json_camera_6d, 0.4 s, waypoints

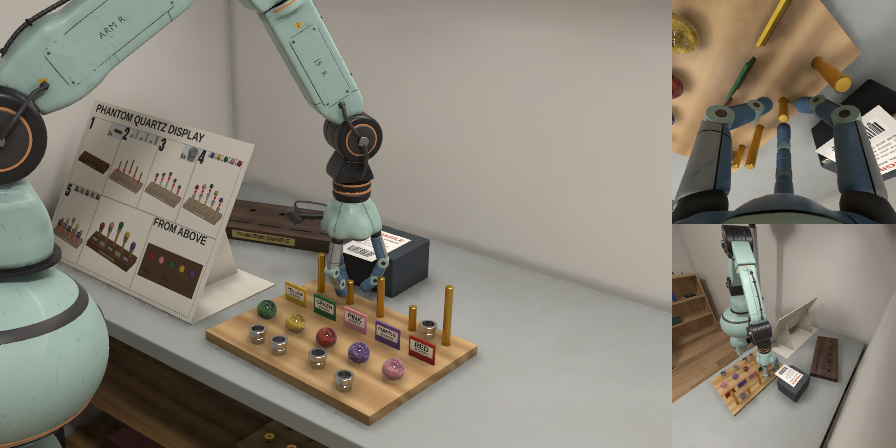R 23 95 1424, -1 92 38, 56 -31 77, 31, tips 0 -24 147, 21 12 146, -21 12 146. Base. Camera 683, 1 -92 -38
{"arm": {"position": [0.023, 0.095, 1.424], "rotation": [-0.828, -0.220, 0.515, 0.560, -0.313, 0.767], "gripper": 0.031, "thumb": [0.000, -0.024, 0.147], "index": [0.021, 0.012, 0.146], "middle": [-0.021, 0.012, 0.146]}, "base": [0.000, 0.000, 0.000]}

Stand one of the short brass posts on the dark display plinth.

{"arm": {"position": [0.023, 0.095, 1.424], "rotation": [-0.828, -0.220, 0.516, 0.561, -0.314, 0.766], "gripper": 0.009, "thumb": [0.000, -0.013, 0.147], "index": [0.011, 0.007, 0.146], "middle": [-0.011, 0.007, 0.146]}, "base": [0.000, 0.000, 0.000]}
